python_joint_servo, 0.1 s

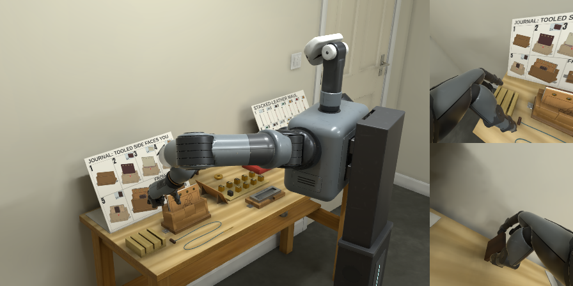R joints 45 20 -41 39 -8 -46 73, 778 -287 68, 20 -19 -96, 88 -41 26, 29, tips 17 14 124, 26 75 125, 6 45 63, -14 43 56. L joints 81 87 -99 117 -127 44 -70, 531 235 188, 13 -37 -92, -83 -54 10, 60, tips 17 4 124, 28 -100 126, 6 -44 75, -13 -41 66. Torso joints 720. Base. Camera -459 1385 1058, 51 -76 -39, -83 -56 1
right.servo_j([0.792, 0.350, -0.709, 0.688, -0.141, -0.804, 1.268])
right.gripper.move(0.029)
right.move_thumb(0.017, 0.014, 0.124)
right.move_index(0.026, 0.075, 0.125)
right.move_middle(0.006, 0.045, 0.063)
right.move_ring(-0.014, 0.043, 0.056)
left.servo_j([1.419, 1.527, -1.721, 2.043, -2.223, 0.767, -1.229])
left.gripper.move(0.060)
left.move_thumb(0.017, 0.004, 0.124)
left.move_index(0.028, -0.100, 0.126)
left.move_middle(0.006, -0.044, 0.075)
left.move_ring(-0.013, -0.041, 0.066)
torso.move(0.720)
base.move(0.000, 0.000, 0.000)

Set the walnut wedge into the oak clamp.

right.servo_j([0.708, 0.439, -0.667, 0.990, -0.104, -0.981, 1.194])
right.gripper.move(0.014)
right.move_thumb(0.022, 0.043, 0.117)
right.move_index(0.024, 0.049, 0.117)
right.move_ring(-0.013, 0.043, 0.056)
left.servo_j([1.418, 1.526, -1.722, 2.044, -2.226, 0.767, -1.226])
left.gripper.move(0.043)
left.move_thumb(0.017, -0.008, 0.117)
left.move_index(0.027, -0.090, 0.125)
left.move_middle(0.006, -0.044, 0.076)
left.move_ring(-0.013, -0.041, 0.067)
torso.move(0.721)
